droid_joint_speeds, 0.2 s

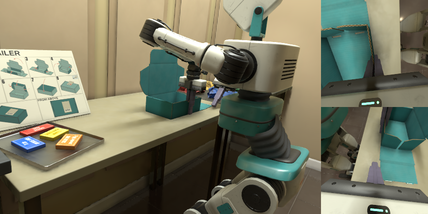R joints 91 89 -104 127 -59 57 -67, 317 -211 24, 0 67 -74, 100 0 0, 0. L joints 108 14 -107 114 -80 71 7, 337 6 15, 2 -2 -100, -100 -1 -2, 3. Torso joints 252. Base. Camera -286 968 334, 62 -74 -26, -75 -66 8

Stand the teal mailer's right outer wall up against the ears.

[0.00, 0.00, 0.00, 0.00, 0.00, 0.00, 0.00, 1.00, 0.00, 0.00, 0.00, 0.00, 0.00, 0.00, 0.00, 0.97, 0.000, 0.000, 0.000, 0.00]
